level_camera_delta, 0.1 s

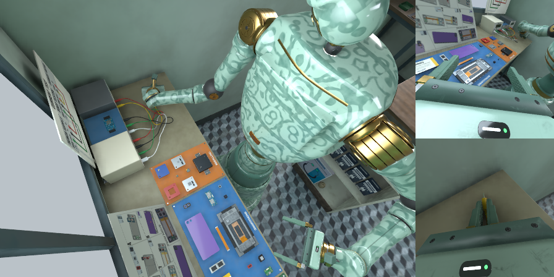R -226 946 772, -15 55 82, 98 0 17, 10. L 309 785 22, -88 29 37, 38 -3 93, 110. Base. Camera 961, 6 90 44, 100 -7 0

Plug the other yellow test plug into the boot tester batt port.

R493486488500474500490 L500500500 B500500500
